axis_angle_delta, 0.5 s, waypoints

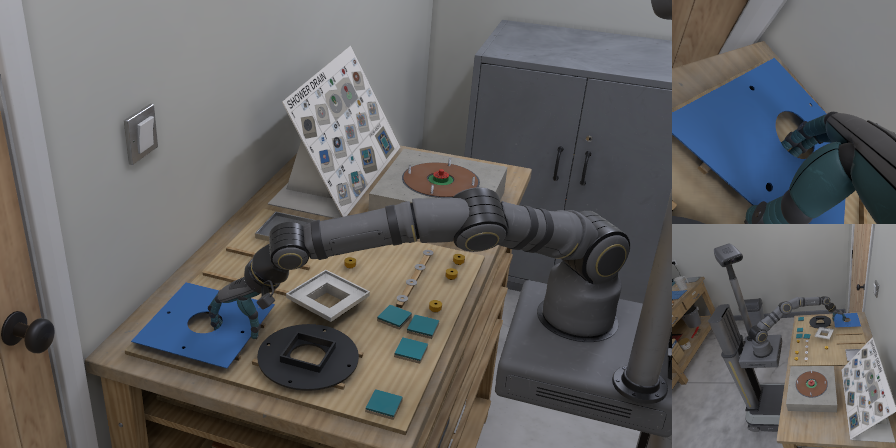R 630 297 33, -3 1 -100, 100 -2 -3, 60, tips 13 3 104, 18 75 105, 4 76 105. Base. Camera 64 1361 947, 29 -81 -50, -94 -35 2

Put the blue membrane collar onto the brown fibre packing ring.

position: -0.2 -0.3 1.6; rotation: -0.19 0.02 -0.98 0.3; gripper: 4.5; thumb: 0.0 0.8 0.0; index: 0.0 -0.5 0.0; middle: 0.0 -0.3 0.0
base: 0.0 0.0 0.0
